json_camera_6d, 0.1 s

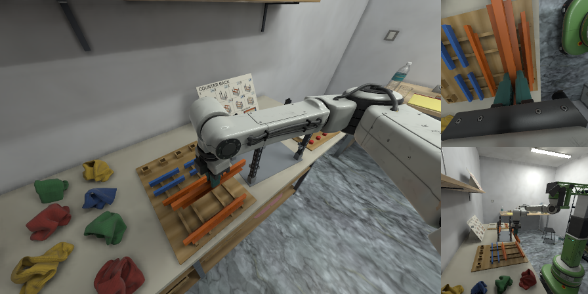R -23 104 472, 0 73 68, 61 54 -58, 11. Base. Head -37 43. Camera 594, 0 -73 -68
{"arm": {"position": [-0.023, 0.104, 0.472], "rotation": [0.790, -0.419, 0.447, 0.613, 0.538, -0.579], "gripper": 0.011}, "base": [0.000, 0.000, 0.000], "head": [-0.649, 0.750]}

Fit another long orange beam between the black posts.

{"arm": {"position": [-0.001, 0.066, 0.438], "rotation": [0.790, -0.419, 0.448, 0.613, 0.536, -0.581], "gripper": 0.000}, "base": [0.000, 0.000, 0.000], "head": [-0.650, 0.747]}
